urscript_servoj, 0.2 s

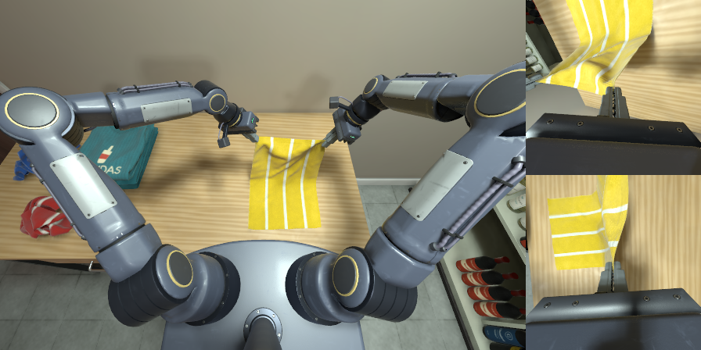R joints 11 33 2 92 4 56 -101, 493 -214 1014, -1 41 -91, 100 0 -1, 2. L joints 23 49 53 99 -48 46 -147, 501 28 1027, 14 -46 -88, 29 87 -41, 2. Torso joints 595. Base. Head 0 60. Camera 40 -1 1591, 49 0 -87, 0 -100 0
servoj([0.1908, 0.5738, 0.0328, 1.6121, 0.0650, 0.9724, -1.7689]) # right
rq_move(251) # right
servoj([0.4082, 0.8596, 0.9334, 1.7308, -0.8357, 0.7966, -2.5711]) # left
rq_move(251) # left
set_torso([0.595])
set_base([0.000, 0.000, 0.0000])
set_head([-0.0017, 1.0520])

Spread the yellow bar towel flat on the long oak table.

servoj([0.1945, 0.6658, 0.0303, 1.5350, 0.0593, 0.9506, -1.7708]) # right
rq_move(255) # right
servoj([0.3797, 0.9295, 0.8759, 1.6605, -0.8743, 0.7710, -2.5658]) # left
rq_move(255) # left
set_base([0.000, 0.000, -0.0002])
set_head([-0.0004, 1.0520])
